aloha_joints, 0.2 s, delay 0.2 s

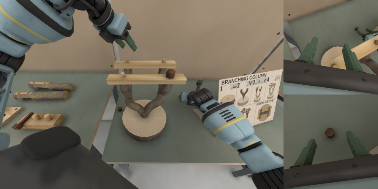R joints 97 5 -64 60 -151 55 36, 757 3 68, 70 23 -67, 32 -95 1, 67. L joints 146 61 -78 113 -97 85 45, 554 292 393, 67 -9 -74, -14 -99 0, 54. Torso joints 317. Base. Head 29 42. Camera 215 40 504, 65 36 -67, 48 -88 0
[2.550, 1.069, -1.363, 1.970, -1.693, 1.484, 0.779, 0.49, 1.690, 0.088, -1.112, 1.054, -2.629, 0.959, 0.623, 0.61, 0.317, 0.000, 0.000, 0.000, 0.504, 0.734]

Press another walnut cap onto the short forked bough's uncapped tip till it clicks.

[2.549, 1.070, -1.364, 1.969, -1.692, 1.483, 0.778, 0.49, 1.706, 0.022, -1.112, 0.903, -2.611, 0.882, 0.579, 0.44, 0.317, 0.000, 0.000, 0.000, 0.506, 0.733]
